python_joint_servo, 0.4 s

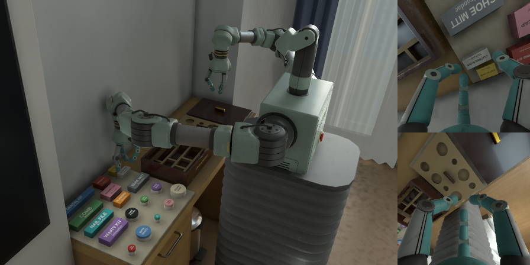R joints 108 64 -95 115 -119 119 -9, 419 -338 227, 0 0 -100, -94 -34 0, 26, tips 0 -21 147, 18 10 147, -18 10 147. L joints 86 15 -99 58 127 -101 -14, 601 110 62, -10 0 -100, -3 100 0, 45, tips 0 65 146, 12 -7 147, -12 -7 147. Torso joints 362. Base. Camera -150 1165 985, 34 -78 -52, -90 -42 5
right.servo_j([1.884, 1.123, -1.662, 2.011, -2.073, 2.072, -0.156])
right.gripper.move(0.026)
right.move_thumb(0.000, -0.021, 0.147)
right.move_index(0.018, 0.010, 0.147)
right.move_middle(-0.018, 0.010, 0.147)
left.servo_j([1.510, 0.255, -1.724, 1.018, 2.220, -1.758, -0.243])
left.gripper.move(0.045)
left.move_thumb(0.000, 0.065, 0.146)
left.move_index(0.012, -0.007, 0.147)
left.move_middle(-0.012, -0.007, 0.147)
torso.move(0.362)
base.move(0.000, 0.000, 0.000)

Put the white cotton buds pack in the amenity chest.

right.move_thumb(0.000, -0.022, 0.147)
left.servo_j([1.488, 0.258, -1.720, 1.022, 2.190, -1.727, -0.255])
left.gripper.move(0.048)
left.move_thumb(0.000, 0.069, 0.147)
left.move_index(0.011, -0.007, 0.147)
left.move_middle(-0.011, -0.007, 0.147)
